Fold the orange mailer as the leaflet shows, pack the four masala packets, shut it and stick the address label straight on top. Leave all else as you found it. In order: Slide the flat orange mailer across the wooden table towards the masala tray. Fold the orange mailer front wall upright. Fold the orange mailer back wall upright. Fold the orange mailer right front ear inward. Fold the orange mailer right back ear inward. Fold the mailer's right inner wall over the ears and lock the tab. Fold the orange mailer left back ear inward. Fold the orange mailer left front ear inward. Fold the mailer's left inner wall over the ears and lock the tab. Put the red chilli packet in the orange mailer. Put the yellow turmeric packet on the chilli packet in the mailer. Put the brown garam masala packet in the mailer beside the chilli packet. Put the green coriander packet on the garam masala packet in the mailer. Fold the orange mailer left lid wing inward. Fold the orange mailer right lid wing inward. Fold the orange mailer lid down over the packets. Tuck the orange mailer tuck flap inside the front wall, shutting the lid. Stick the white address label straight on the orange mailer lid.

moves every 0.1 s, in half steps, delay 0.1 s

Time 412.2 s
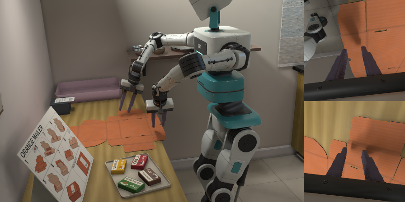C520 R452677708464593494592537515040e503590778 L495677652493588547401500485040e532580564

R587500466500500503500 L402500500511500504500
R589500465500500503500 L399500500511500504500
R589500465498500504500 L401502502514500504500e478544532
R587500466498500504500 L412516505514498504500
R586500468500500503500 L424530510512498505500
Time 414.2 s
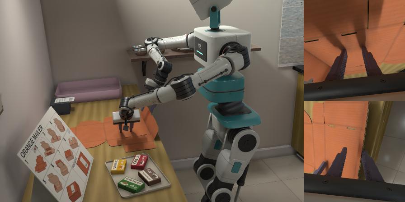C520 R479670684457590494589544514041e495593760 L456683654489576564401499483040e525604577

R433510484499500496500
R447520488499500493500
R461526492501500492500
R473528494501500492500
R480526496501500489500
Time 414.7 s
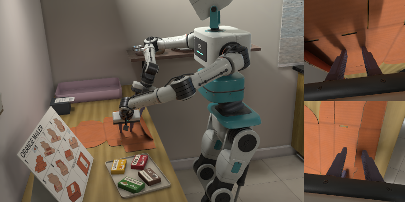C520 R466674681463593494592537515040e494594758 L456683654489576564401499483040e525604577

R483530496501500489500
R483536496501502492500
R485534497500502494500
hold
hold
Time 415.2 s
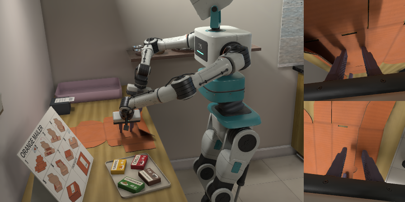C520 R464676681473596495595527516041e494595756 L456683654488576564401498483039e525604577

hold
hold
hold
hold
R497508500498502510500
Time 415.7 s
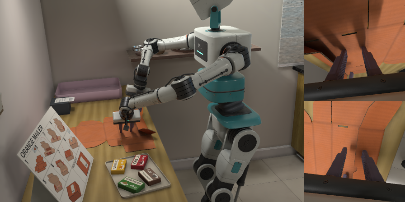C520 R464677681473596495595527516040e494595756 L456683654488576564401499483039e525604577

R500500500498502513500
R497508500500500506500e499496496
R493520498502500496500
R493520498500500494500
hold
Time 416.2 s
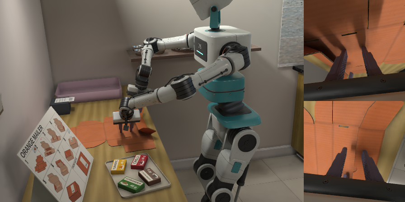C520 R464677681470595495594530515040e494594756 L456683654488576564401499483039e525604577

hold
hold
hold
hold
hold
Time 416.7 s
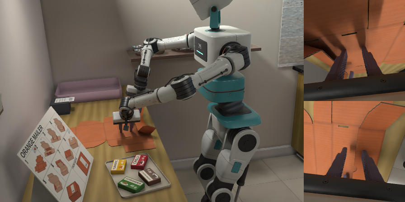C520 R463678681471596495594529516040e494595756 L456683654488576564401499483039e525604577

R522500504502500487500
R546490508505500475500 L509512495497502497540
R559488510506500471500 L512486474499500496540
R560490511505500472500 L511460451502496493540
R560494509503500476500 L503450442511488488540
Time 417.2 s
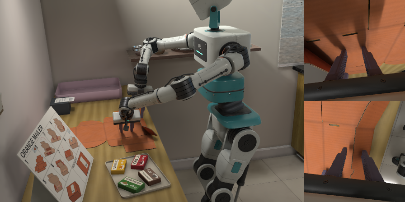C520 R471676682486599498598514516040e493594756 L457683652490576564401501484040e526604576

R556498510503500479460 L500468442517482483540e523498469
R535500507 L497480442520480477540e523506478
R511500501502500496500 L497480442520480477528e517510483
L497480442520480477500
L497480442521478479500
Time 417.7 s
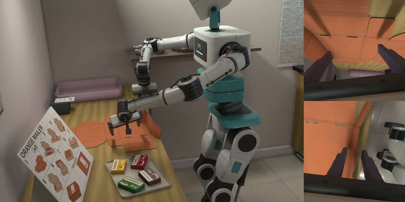C520 R482675684500600500599500516030e494594757 L457673636491567573407521470125e532603567

L496480443521478479500e519524489
L496480443520480477500e517530496
L497480442520480477500e513530499
L498482446519480479500e509520498
L498490467512488487500
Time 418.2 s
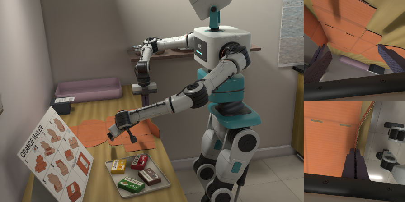C520 R482675684501600500599500516002e494594756 L456667620488554583422546459125e536609565

hold
hold
hold
hold
L500500500
R500496503494502500500
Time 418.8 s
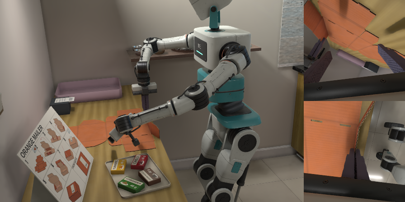C520 R482675684500600500599500516002e494594756 L456666616486550586427553457125e537610565

R498484507485502497500
R498476510478500496500
R498474513475500495500
R499478508479500497500 L498502513
L495506534
